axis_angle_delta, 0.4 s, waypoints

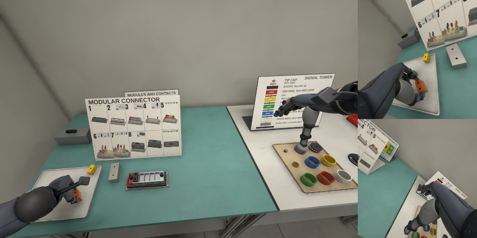R 408 -364 337, 0 0 -100, 100 0 0, 96, tips 15 -12 123, 21 106 124, 4 106 125, -13 107 122, -28 104 102. L 393 356 62, 0 0 -100, -89 -45 0, 17, tips 15 -25 124, 15 -70 125, 6 -44 64, -9 -41 57, -21 -40 52. Base. Head -6 43. Camera 133 -8 655, 73 -7 -68, -10 -99 0

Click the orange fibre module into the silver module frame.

right position: 0.0 0.0 0.0
left position: 0.8 -3.3 1.5; rotation: 0.36 0.15 -0.92 4.1; gripper: 0.2; thumb: 0.2 -2.2 -0.7; index: 0.4 2.4 -0.7; middle: 0.0 -0.1 -0.2; ring: -0.1 -0.2 -0.2; little: 0.0 0.0 -0.1
base: 0.0 0.0 0.0
